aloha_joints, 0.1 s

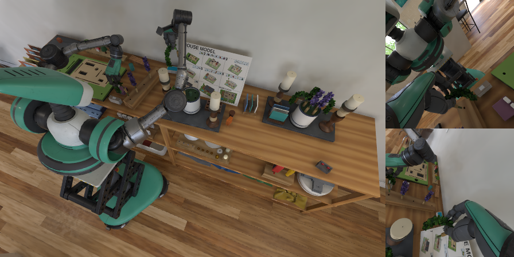R joints 115 39 -57 60 97 -98 -30, 605 -240 1160, 2 -2 -100, 55 84 0, 15, tips 16 40 124, 23 72 127, 4 69 127, -10 40 66, -21 39 60. L joints 115 21 -89 83 135 -113 -116, 424 39 991, 1 -5 -100, 99 -12 1, 16, tips 16 -38 124, 22 -69 127, 3 -68 126, -10 -40 66, -22 -39 59. Torso joints 173. Base. Camera -138 -660 1815, 45 20 -87, 37 -93 -2
[2.005, 0.362, -1.557, 1.440, 2.351, -1.972, -2.028, 0.16, 0.016, -0.038, 0.124, 0.022, -0.069, 0.127, 0.003, -0.068, 0.126, -0.010, -0.040, 0.066, -0.022, -0.039, 0.059, 2.002, 0.689, -0.995, 1.054, 1.701, -1.708, -0.519, 0.16, 0.016, 0.040, 0.124, 0.023, 0.072, 0.127, 0.004, 0.069, 0.127, -0.010, 0.040, 0.066, -0.021, 0.039, 0.060, 0.173, 0.000, 0.000, 0.000]

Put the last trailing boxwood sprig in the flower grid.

[2.034, 0.405, -1.543, 1.431, 2.398, -1.953, -1.923, 0.01, 0.016, -0.044, 0.122, 0.022, -0.066, 0.126, 0.003, -0.065, 0.126, -0.010, -0.041, 0.066, -0.021, -0.039, 0.059, 2.027, 0.710, -0.968, 0.945, 1.756, -1.826, -0.726, 0.00, 0.016, 0.046, 0.122, 0.023, 0.069, 0.127, 0.004, 0.066, 0.126, -0.010, 0.041, 0.065, -0.022, 0.040, 0.059, 0.175, 0.000, 0.000, 0.000]
